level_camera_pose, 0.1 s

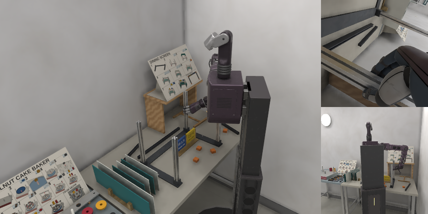R 112 983 1640, -74 42 53, -56 8 -83, 17, tips 12 25 104, 17 54 105, 3 54 104, -10 53 102, -24 51 91. Base. Camera 1157, -3 50 87, 100 7 0
R528746660426542553444508417017t500500500i500500500m500500500r500500500l500500500 B500500500

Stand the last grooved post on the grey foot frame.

R528747660427542554444507418002t501528488i500486495m501492496r500496499l500499500
